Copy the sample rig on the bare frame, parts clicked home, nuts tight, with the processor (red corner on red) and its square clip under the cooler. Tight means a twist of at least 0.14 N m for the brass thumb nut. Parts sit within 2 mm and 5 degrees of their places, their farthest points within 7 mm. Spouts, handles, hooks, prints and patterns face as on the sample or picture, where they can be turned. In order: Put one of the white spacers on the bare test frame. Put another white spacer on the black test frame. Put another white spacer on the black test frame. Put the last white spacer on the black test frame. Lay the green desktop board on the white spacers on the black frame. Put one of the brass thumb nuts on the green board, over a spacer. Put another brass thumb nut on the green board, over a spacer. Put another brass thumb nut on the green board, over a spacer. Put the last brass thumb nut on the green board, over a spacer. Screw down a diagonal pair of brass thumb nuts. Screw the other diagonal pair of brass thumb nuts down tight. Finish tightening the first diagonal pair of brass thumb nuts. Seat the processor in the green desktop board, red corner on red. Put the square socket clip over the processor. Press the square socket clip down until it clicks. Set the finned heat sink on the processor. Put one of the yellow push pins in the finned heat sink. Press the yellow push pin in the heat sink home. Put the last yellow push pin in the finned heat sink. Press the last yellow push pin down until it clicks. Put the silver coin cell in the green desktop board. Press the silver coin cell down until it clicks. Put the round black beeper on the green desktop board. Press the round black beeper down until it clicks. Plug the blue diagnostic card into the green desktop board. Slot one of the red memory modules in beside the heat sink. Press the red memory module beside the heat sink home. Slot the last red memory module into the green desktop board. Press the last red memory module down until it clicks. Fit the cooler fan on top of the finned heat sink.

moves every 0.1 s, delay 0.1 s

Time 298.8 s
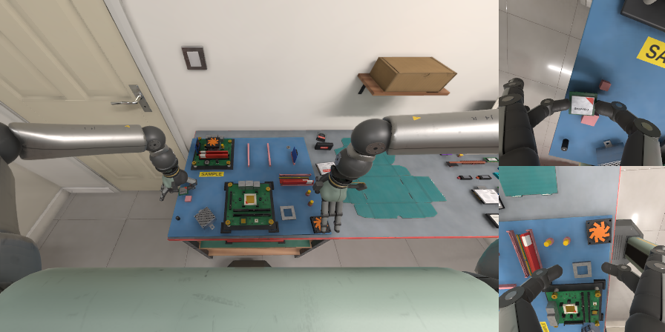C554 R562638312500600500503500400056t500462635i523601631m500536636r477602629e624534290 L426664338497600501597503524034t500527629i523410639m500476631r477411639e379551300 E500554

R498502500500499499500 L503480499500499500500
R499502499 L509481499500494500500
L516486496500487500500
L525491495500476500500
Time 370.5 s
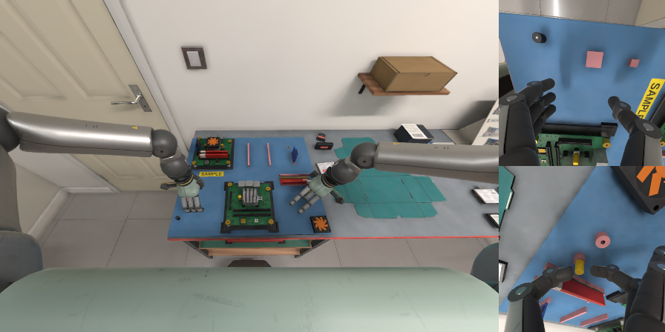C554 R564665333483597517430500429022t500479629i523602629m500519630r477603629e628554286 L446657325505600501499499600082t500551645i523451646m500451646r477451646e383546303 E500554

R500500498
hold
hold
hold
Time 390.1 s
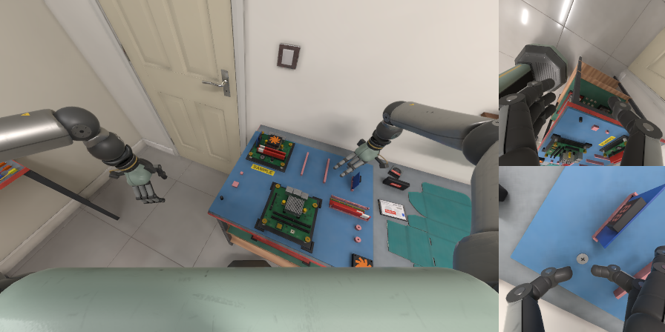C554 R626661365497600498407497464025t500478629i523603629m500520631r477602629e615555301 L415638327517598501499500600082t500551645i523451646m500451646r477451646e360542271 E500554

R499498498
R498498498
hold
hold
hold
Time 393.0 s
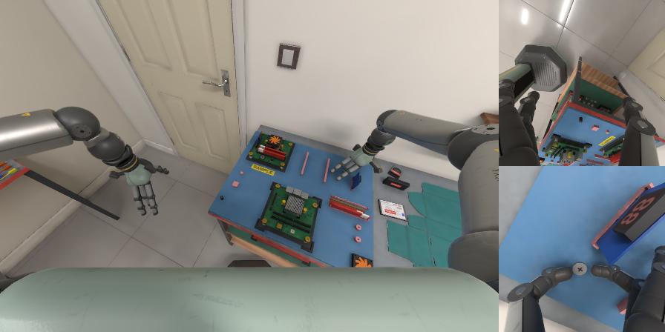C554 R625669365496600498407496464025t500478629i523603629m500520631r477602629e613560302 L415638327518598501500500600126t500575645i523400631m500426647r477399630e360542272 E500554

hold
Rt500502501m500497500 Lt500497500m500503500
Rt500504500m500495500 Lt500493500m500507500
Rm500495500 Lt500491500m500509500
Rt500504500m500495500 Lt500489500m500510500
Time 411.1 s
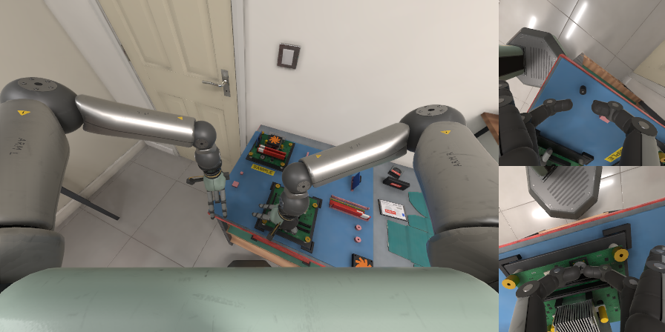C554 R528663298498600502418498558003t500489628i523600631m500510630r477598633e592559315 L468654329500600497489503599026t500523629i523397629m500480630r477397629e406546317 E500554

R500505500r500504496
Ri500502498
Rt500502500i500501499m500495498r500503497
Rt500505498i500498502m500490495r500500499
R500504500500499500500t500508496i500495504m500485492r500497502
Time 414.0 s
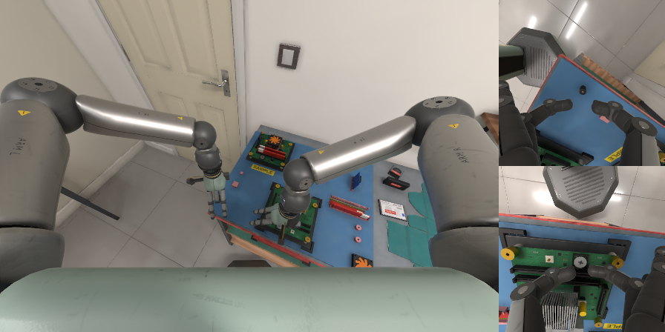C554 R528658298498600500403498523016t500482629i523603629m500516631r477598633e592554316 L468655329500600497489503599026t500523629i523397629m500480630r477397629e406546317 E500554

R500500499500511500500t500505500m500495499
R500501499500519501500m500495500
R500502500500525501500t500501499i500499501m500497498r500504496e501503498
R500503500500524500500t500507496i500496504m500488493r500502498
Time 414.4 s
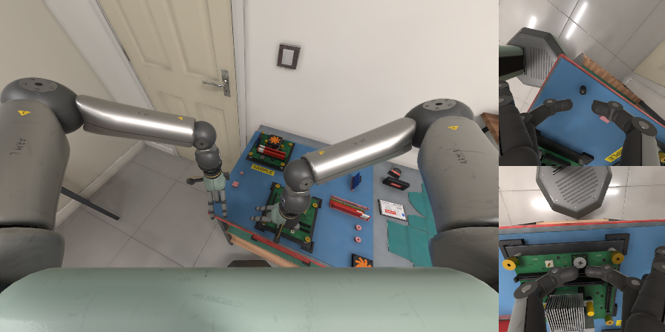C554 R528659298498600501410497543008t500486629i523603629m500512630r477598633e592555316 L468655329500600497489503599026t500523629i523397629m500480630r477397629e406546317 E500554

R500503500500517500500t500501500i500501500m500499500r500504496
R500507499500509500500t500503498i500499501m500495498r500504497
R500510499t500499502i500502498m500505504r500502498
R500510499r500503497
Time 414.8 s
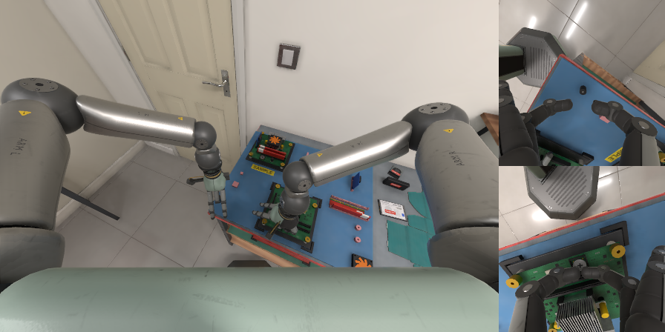C554 R528662298498600502421497561000t500489627i523601631m500506628r477599633e592557315 L468655329500600497489503599026t500523629i523397629m500480630r477397629e406546317 E500554

R500507499r500503497
R500504499
hold
Rt500498503m500503502
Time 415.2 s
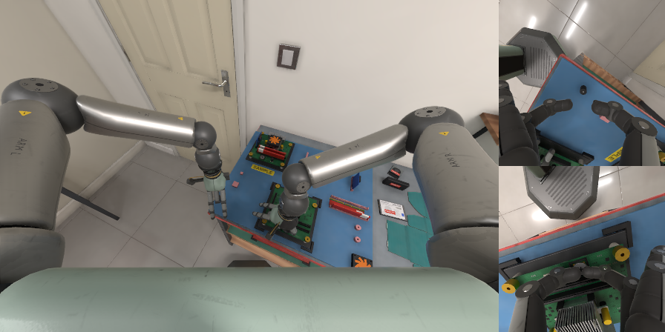C554 R528663298498600502421497561002t500489627i523601631m500509629r477602630e592559316 L468655329500600497489503599026t500523629i523397629m500480630r477397629e406546317 E500554

Rm500503503
R499504499500499501500t500497504
R499504499500493501500m500504503
R499504499500487500500t500497505m500504504
R499504499500485500500t500496505
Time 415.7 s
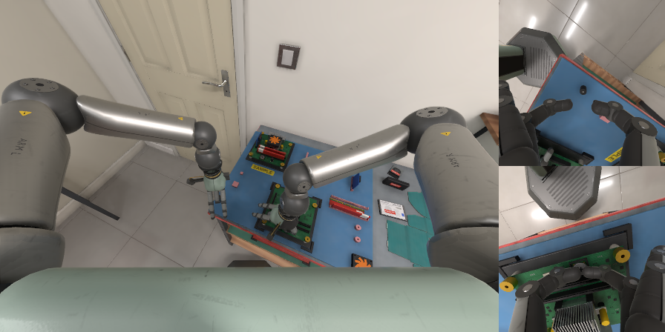C554 R528663298497600501417497556002t500489627i523601631m500509629r477602629e593559315 L468655329500600497489503599026t500523629i523397629m500480630r477397629e406546317 E500554

R499504499500484500500m500505504
R500504500501484500500t500496505m500505504
R500504500501484500500t500496505m500505504e497499501
R500505500500484500500t500495506e498499501
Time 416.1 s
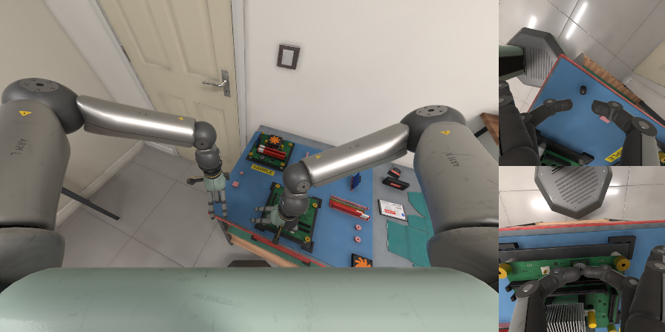C554 R528663298497600501407497535003t500489628i523601631m500510630r477602629e592559316 L468655329500600497489503599026t500523629i523397629m500480630r477397629e406546318 E500554

R500505500500484500500m500505504
R500505500500490500500
hold
R500505500500499501500t500494506m500505504
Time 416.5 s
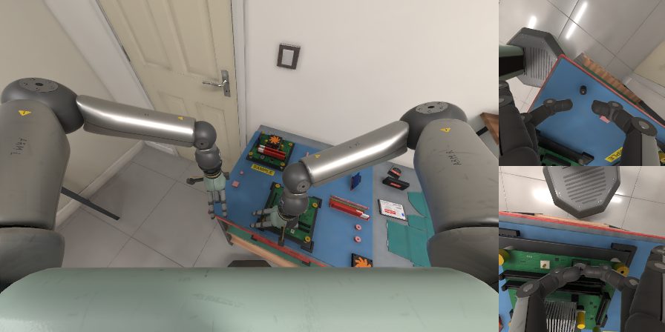C554 R528663298498600501402498519003t500489628i523601631m500510630r477602629e591557316 L468655329500600497489503599026t500523629i523397629m500480630r477397629e406546318 E500554

Rm500506504
hold
hold
R500500500t500491506m500508504
R500495500t500487506m500512504
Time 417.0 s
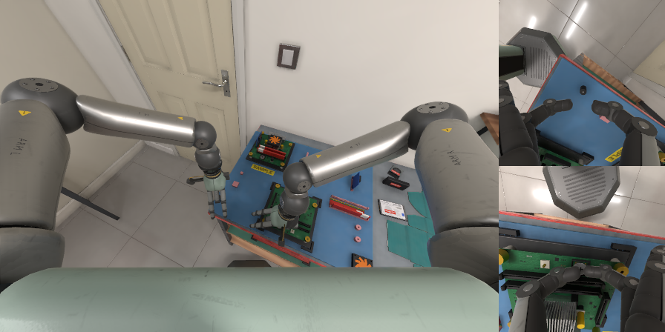C554 R528663298497600501402497519004t500489628i523601631m500510630r477602629e592557316 L468655329500600497489503599026t500523629i523397629m500480630r477397629e406546318 E500554

R501490500t500486505m500510502
R501486499t500489503m500501498
R501489498t500499498m500497497
R500495498t500505495m500496497
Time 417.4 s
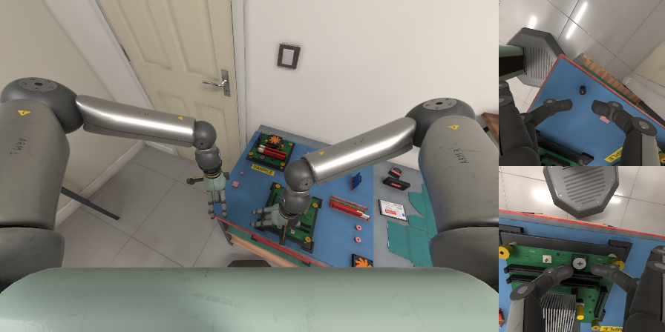C554 R528659298497600501402497519026t500477634i523601631m500520634r477602629e593554315 L468655329500600497489503599026t500523629i523397629m500480630r477397629e406546317 E500554

hold
hold
hold
hold
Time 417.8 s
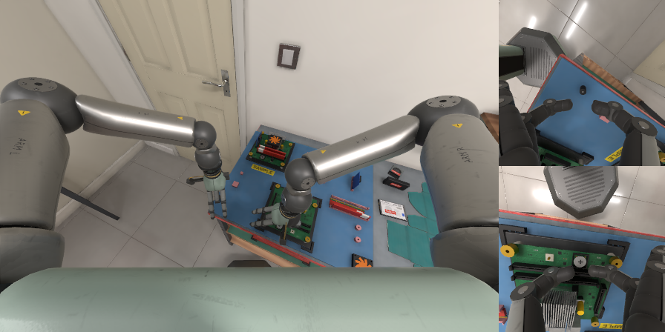C554 R528658298497600501402497518018t500481629i523601631m500517631r477602629e593554316 L468655329500600497489503599026t500523629i523397629m500480630r477397629e406546317 E500554

R500504499500501500500t500502500m500496500
R500508499500502499500t500504500m500495500
R500511499500502499500m500495500
R499511499t500504500
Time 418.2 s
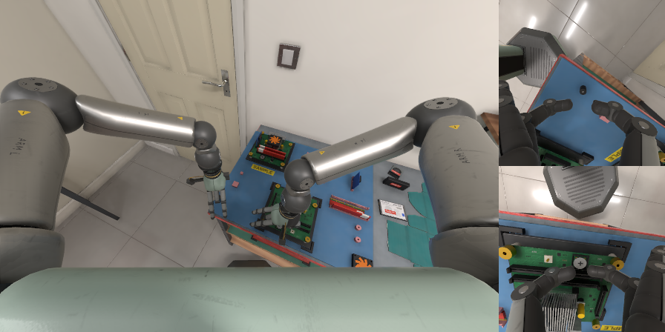C554 R528660298497600500402497520014t500482629i523601631m500514631r477602629e592555316 L468655329500600497489503599026t500523629i523397629m500480630r477397629e406546317 E500554

R500509499t500500499m500499499
R500507499500501500500t500504497i500500499m500492496r500498502e501502501
R500505499500504501500t500509495i500497502m500484490r500495504
R499504499500507500500t500513493i500495504m500478485r500494505
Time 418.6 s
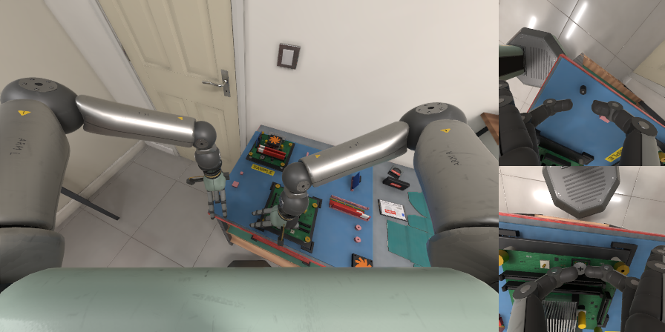C554 R528663298498600500402498521007t500486627i523601631m500510629r477602630e591557316 L468655329500600497489503599026t500523629i523397629m500480630r477397629e406546317 E500554

R498503499500509500500t500514493i500494504m500481487r500494505
R497502499500509501500t500499504i500504497m500508506r500504496
R498504499500506501500r500506495
R498505499t500497506m500508505
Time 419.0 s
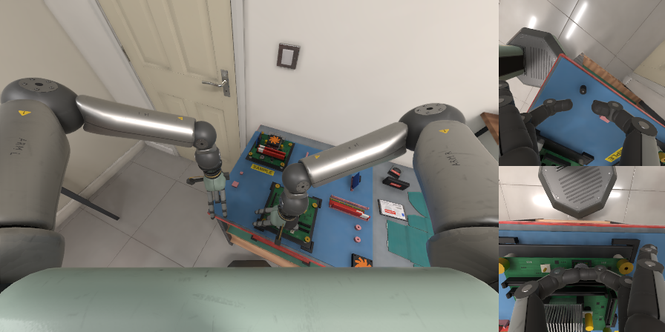C554 R528664298498600501405498532000t500490624i523592638m500502626r477597634e592558316 L468655329500600497489503599026t500523629i523397629m500480630r477397629e406546317 E500554

R500499499500500500500t500497506m500507504
R500499499500499500500t500497507i500504496m500508505
Rt500497506i500504496m500506504
R500502499t500496505m500505503
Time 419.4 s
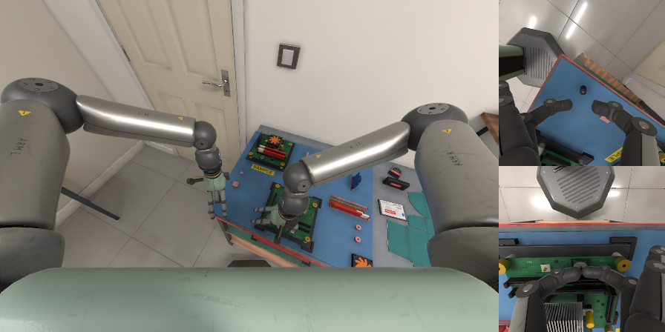C554 R528663298498600501406498533002t500489627i523599632m500509629r477603629e592558316 L468655329500600497489503599026t500523629i523397629m500480630r477397629e406546317 E500554

Rt500496505i500503498
R500505499
R500512499i500504496
R500519499499501501500t500495505i500502498
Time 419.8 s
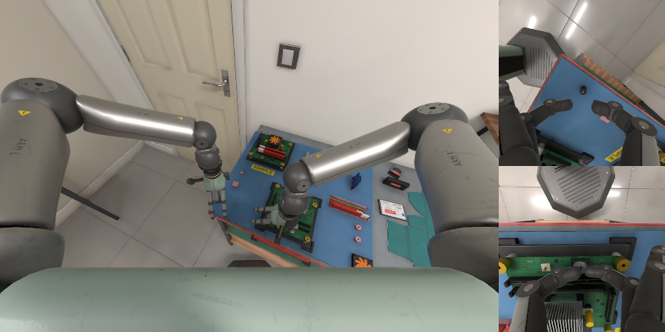C554 R528663298498600501406498533004t500489629i523600631m500511631r477603629e592558316 L468655329500600497489503599026t500523629i523397629m500480630r477397629e406546317 E500554

R500519499
R500518499
R500500501500500500500t500495508m500501505
Rm500501506
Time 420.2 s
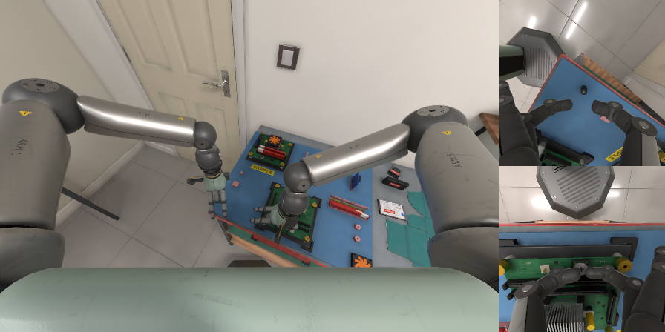C554 R528664299497600500406497534006t500489625i523602629m500512628r477603629e593559316 L468655330500600497489503599026t500523629i523397629m500480630r477397629e406546318 E500554

Rt500494508m500500504
Rm500498500
Rt500495506m500498499
R501504498m500498498
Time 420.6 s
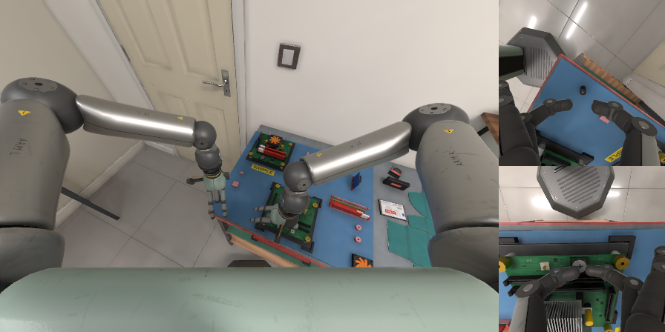C554 R528662299498600501406498534007t500488630i523602629m500512633r477603629e593558316 L468654329500600497489503599026t500523629i523397629m500480630r477397629e406546317 E500554

R501503498
R501500498t500490504m500501497
R501497498t500487504m500504497
R501492498t500487503
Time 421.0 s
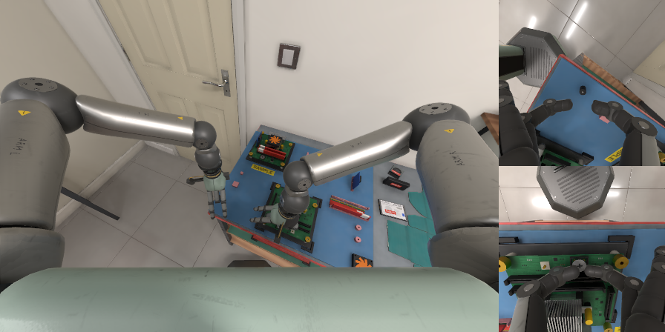C554 R528662298498600500406498534008t500486631i523602629m500512631r477603629e593557315 L468655329500600497489503599026t500523629i523397629m500480630r477397629e406546317 E500554

R501486499m500503500
R500488499t500500498
Rt500505496
R500499499t500506496m500500501
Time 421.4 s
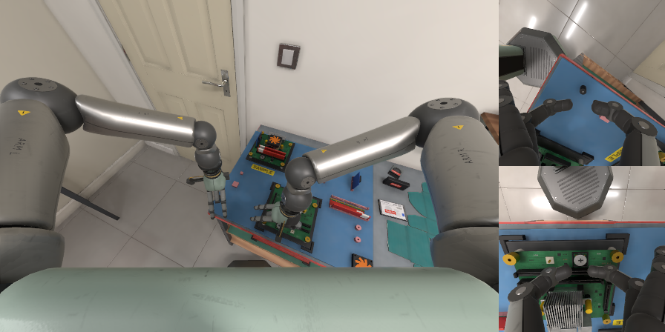C554 R528658298497600500406497534021t500477633i523602629m500516630r477603629e593555315 L468654329500600497489503599026t500523629i523397629m500480630r477397629e406546317 E500554

hold
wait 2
Rt500502500m500497500
Rt500504500m500495500
Rm500495500
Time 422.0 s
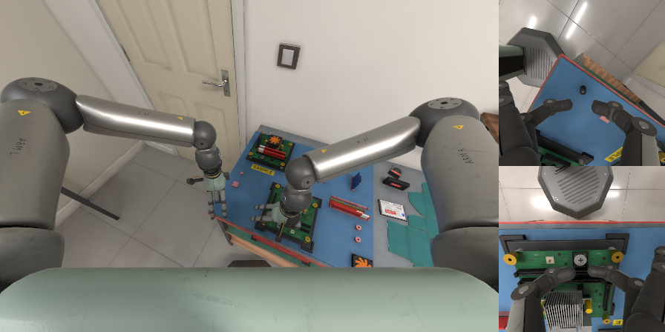C554 R528658298497600500406497534016t500482629i523602629m500515631r477603629e593554315 L468655329500600497489503599026t500523629i523397629m500480630r477397629e406546317 E500554

Rt500505499m500495500
Rt500504499m500495500
Rt500504500m500495500
Rt500504500m500495500
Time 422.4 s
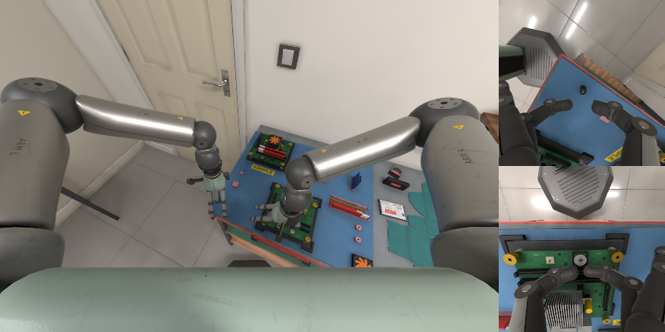C554 R528658298497600500406497534006t500486629i523602629m500510631r477603629e593554315 L468655329500600497489503599026t500523629i523397629m500480630r477397629e406546317 E500554

Rt500504500m500496500
R500500499500499500500t500505500
R500502498500495500500t500505499
R500504497500493500500t500501499i500499501m500497498r500499501
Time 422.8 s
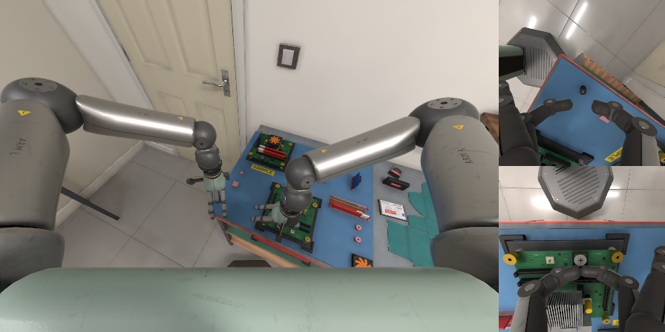C554 R528658298497600500406497533000t500490630i523602629m500505631r477603629e593555315 L468655329500600497489503599026t500523629i523397629m500480630r477397629e406546317 E500554

R500506497500493500500t500501499i500497503m500496498r500496503
R500507498500494500500i500495504r500495505
R500508498500496500500t500501499r500494505
R500508499i500498502
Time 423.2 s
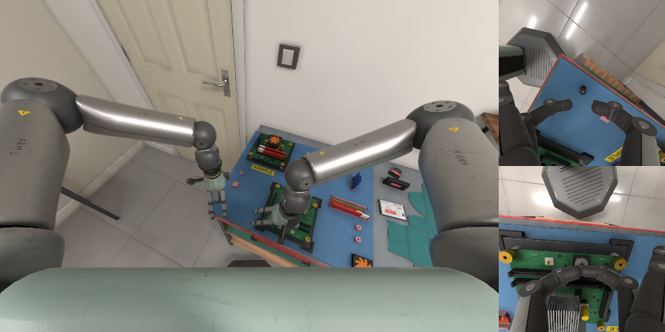C554 R529660298497600500403498524000t500491630i523600631m500505631r477600631e593556315 L468655329500600497489503599026t500523629i523397629m500480630r477397629e406546317 E500554

R500507500i500498502
R500506499500501500500i500497502r500498501
R500505499500504500500i500499500e499502500
R500505499500506500500i500501499e498502500
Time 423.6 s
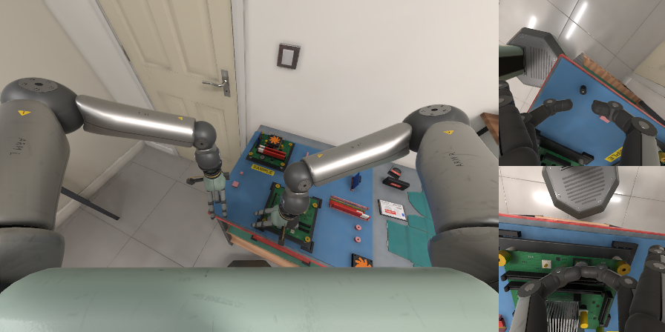C554 R528663298497600500403498523000t500490628i523597634m500505630r477596635e593558315 L468655329500600497489503599026t500523629i523397629m500480630r477397629e406546317 E500554

R500506499500507500500i500499500
R500507499500507500500i500499501
R500509499
R500511499
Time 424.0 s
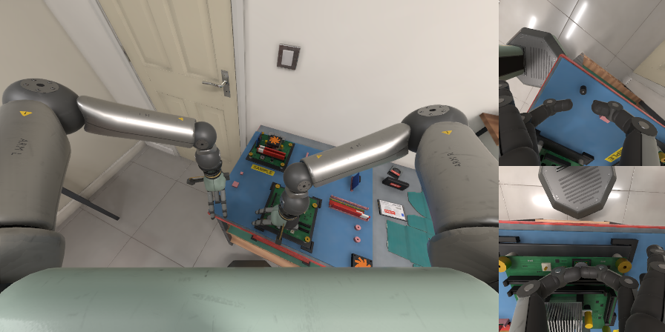C554 R528663298498600500405498531000t500490627i523595635m500504629r477595635e593559316 L468655329500600497489503599026t500523629i523397629m500480630r477397629e406546318 E500554

R500513499
R500514499
hold
hold
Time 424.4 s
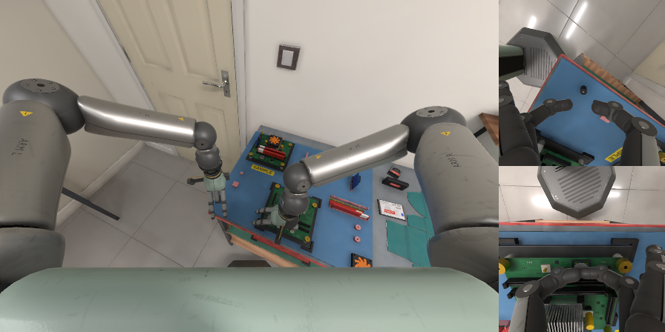C554 R528664299498600501405498532000t500490625i523595635m500505627r477595635e593559316 L468655330500600497489503599026t500523629i523397629m500480630r477397629e406546318 E500554

R500508499m500498502
R500503499t500499503i500502498m500502503r500502498
R500497499t500495503i500505496m500508503r500506496
R500491499t500492502i500507494m500511502
R500484498t500492502m500510501r500505496
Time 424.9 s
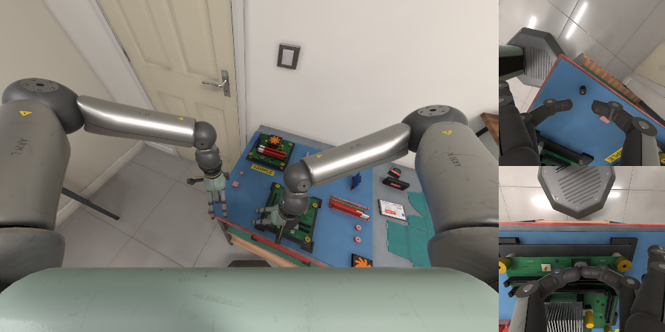C554 R528663298498600500405498532002t500488628i523598633m500508630r477599632e593558315 L468655329500600497489503599026t500523629i523397629m500480630r477397629e406546317 E500554

R500482498t500495501r500502498
R500489499
R500495499r500504497
R500499499
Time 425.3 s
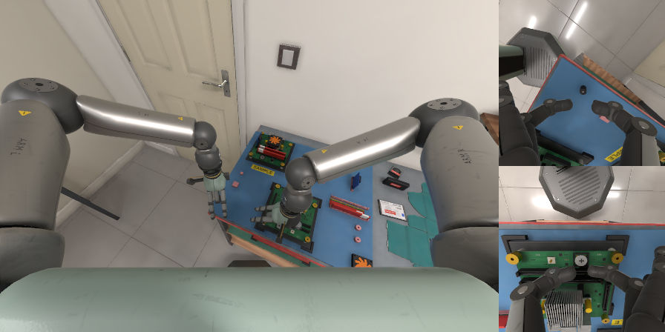C554 R528657298497600500405498532016t500482629i523602629m500516630r477599632e593555315 L468655329500600497489503599026t500523629i523397629m500480630r477397629e406546317 E500554

Rr500503497
Rr500501499
hold
hold
R500483499e502485501 L500485499
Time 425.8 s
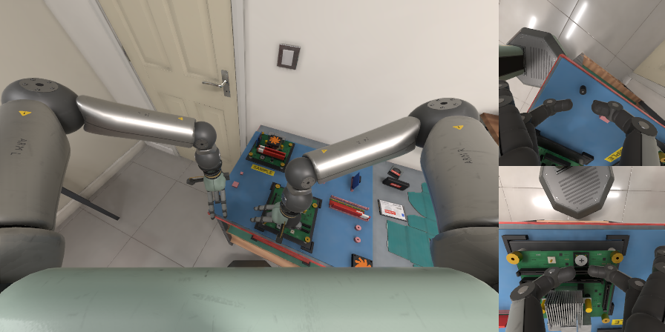C554 R528657298497600500405498532016t500482629i523602629m500516630r477603629e593555315 L468655329500600497489503599026t500523629i523397629m500480630r477397629e406546317 E500554

R500467499 L500470499
R500460499 L500463499
R501464498 L500467498
R501477499 L500478499
